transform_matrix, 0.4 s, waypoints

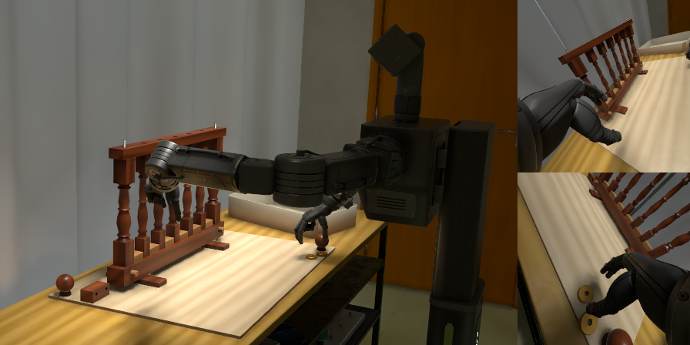R 357 -249 66, 0 0 -100, 87 50 0, 58, tips 13 4 105, 20 74 105, 5 74 105, -8 34 55, -18 33 50. L 492 361 272, -1 -39 -92, -77 59 -24, 58, tips 13 -4 105, 20 -74 106, 5 -74 105, -8 -34 56, -18 -33 50. Base. Camera -289 1684 658, 39 -90 -19, -91 -40 4
right matrix: -0.499 0.866 -0.001 0.357 0.866 0.499 -0.001 -0.249 -0.001 -0.001 -1.000 0.066; gripper: 0.058; thumb: 0.013 0.004 0.105; index: 0.020 0.074 0.105; middle: 0.005 0.074 0.105; ring: -0.008 0.034 0.055; little: -0.018 0.033 0.050
left matrix: -0.634 -0.773 -0.013 0.492 -0.709 0.588 -0.390 0.361 0.309 -0.238 -0.921 0.272; gripper: 0.058; thumb: 0.013 -0.004 0.105; index: 0.020 -0.074 0.106; middle: 0.005 -0.074 0.105; ring: -0.008 -0.034 0.056; little: -0.018 -0.033 0.050
base: 0.000 0.000 0.000

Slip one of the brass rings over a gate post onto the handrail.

right matrix: -0.497 0.868 0.003 0.357 0.868 0.497 0.000 -0.250 -0.002 0.002 -1.000 0.019
left matrix: -0.634 -0.773 -0.013 0.492 -0.709 0.588 -0.389 0.361 0.309 -0.237 -0.921 0.273; little: -0.018 -0.033 0.049
